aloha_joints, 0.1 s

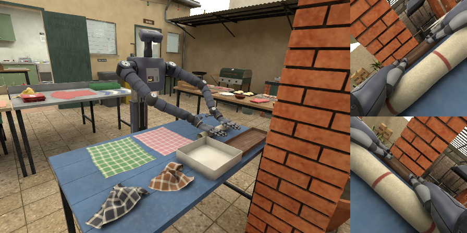R joints 56 -7 -90 40 -14 -36 93, 694 112 -11, 45 11 -89, 86 21 46, 30, tips 56 104 74, 27 144 97, 4 154 102, -18 145 97, -40 123 85. L joints 57 45 -94 69 -31 -19 117, 690 294 -10, 45 -7 -89, -88 13 -46, 29, tips 53 -104 74, 27 -143 97, 4 -153 102, -17 -145 97, -40 -123 85. Torso joints 723. Base. Camera 1330 -852 529, -70 64 -32, 67 74 4
[1.002, 0.779, -1.641, 1.198, -0.536, -0.338, 2.046, 0.30, 0.053, -0.104, 0.074, 0.027, -0.143, 0.097, 0.004, -0.153, 0.102, -0.017, -0.145, 0.097, -0.040, -0.123, 0.085, 0.969, -0.129, -1.569, 0.704, -0.240, -0.623, 1.626, 0.31, 0.056, 0.104, 0.074, 0.027, 0.144, 0.097, 0.004, 0.154, 0.102, -0.018, 0.145, 0.097, -0.040, 0.123, 0.085, 0.723, 0.000, 0.000, 0.000]

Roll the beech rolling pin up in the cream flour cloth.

[1.002, 0.781, -1.640, 1.201, -0.534, -0.338, 2.044, 0.29, 0.051, -0.105, 0.074, 0.027, -0.143, 0.097, 0.004, -0.153, 0.102, -0.017, -0.144, 0.098, -0.040, -0.123, 0.085, 0.965, -0.139, -1.572, 0.683, -0.258, -0.619, 1.639, 0.32, 0.056, 0.104, 0.074, 0.026, 0.143, 0.097, 0.004, 0.153, 0.102, -0.018, 0.144, 0.097, -0.040, 0.122, 0.085, 0.723, 0.000, 0.000, 0.000]
